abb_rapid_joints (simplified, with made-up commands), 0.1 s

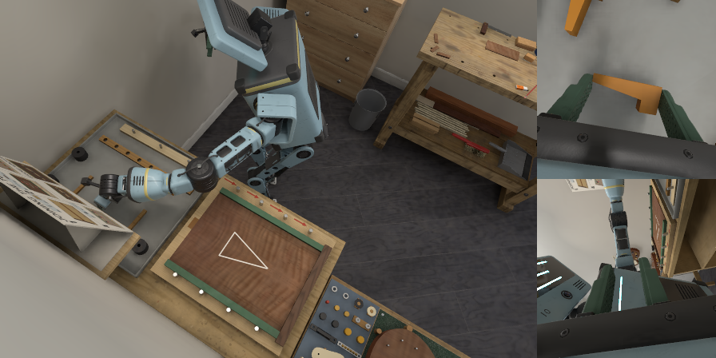R joints 26 50 8 134 134 -62 -143, 329 -177 234, 0 100 0, 0 0 -100, 31. L joints 114 51 -97 50 108 -62 -33, 674 495 65, 38 -19 -91, -45 -89 0, 79. Torso joints 420. Base. Camera 149 1025 1267, -8 -47 -88, -100 0 9
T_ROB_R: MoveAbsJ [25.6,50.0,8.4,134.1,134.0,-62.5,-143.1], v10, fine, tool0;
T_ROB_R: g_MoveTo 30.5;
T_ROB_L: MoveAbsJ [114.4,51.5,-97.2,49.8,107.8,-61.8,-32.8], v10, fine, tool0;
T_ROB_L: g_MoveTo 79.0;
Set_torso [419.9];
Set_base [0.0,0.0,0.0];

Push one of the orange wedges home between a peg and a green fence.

T_ROB_R: MoveAbsJ [25.6,50.0,8.4,134.1,134.0,-62.4,-143.0], v20, fine, tool0;
T_ROB_L: MoveAbsJ [119.9,59.6,-99.6,64.0,103.1,-62.1,-20.9], v600, fine, tool0;
T_ROB_L: g_MoveTo 69.5;
Set_base [-0.2,-0.2,0.0];
